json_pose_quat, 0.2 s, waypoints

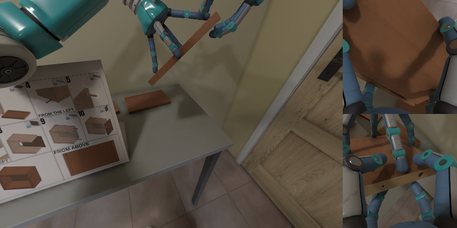R 530 34 345, 23 68 -69, 70 -61 -37, 51, tips 0 -32 123, 32 0 123, 0 32 123, -32 0 123. L 515 104 282, 0 -70 -71, -98 -14 14, 123, tips 0 68 123, 93 0 111, 0 -69 123, -90 0 114. Base. Head 16 40. Camera 158 23 364, 73 21 -65, 27 -96 0
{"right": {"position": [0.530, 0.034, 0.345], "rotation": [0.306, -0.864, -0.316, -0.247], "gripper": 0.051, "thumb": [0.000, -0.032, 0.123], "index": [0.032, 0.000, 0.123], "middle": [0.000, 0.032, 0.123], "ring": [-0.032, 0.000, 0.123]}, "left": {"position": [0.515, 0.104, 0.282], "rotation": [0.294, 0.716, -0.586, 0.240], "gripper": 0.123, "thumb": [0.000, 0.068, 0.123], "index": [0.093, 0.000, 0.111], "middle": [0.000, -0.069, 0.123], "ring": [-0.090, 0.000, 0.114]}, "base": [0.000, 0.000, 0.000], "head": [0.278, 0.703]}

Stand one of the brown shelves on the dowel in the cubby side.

{"right": {"position": [0.533, 0.047, 0.332], "rotation": [0.306, -0.863, -0.315, -0.248], "index": [0.033, 0.000, 0.123], "middle": [0.000, 0.033, 0.123], "ring": [-0.033, 0.000, 0.123]}, "left": {"position": [0.514, 0.104, 0.282], "gripper": 0.108, "thumb": [0.000, 0.031, 0.124], "index": [0.088, 0.000, 0.115], "middle": [0.000, -0.015, 0.120], "ring": [-0.085, 0.000, 0.117]}, "base": [0.000, 0.000, -0.001]}
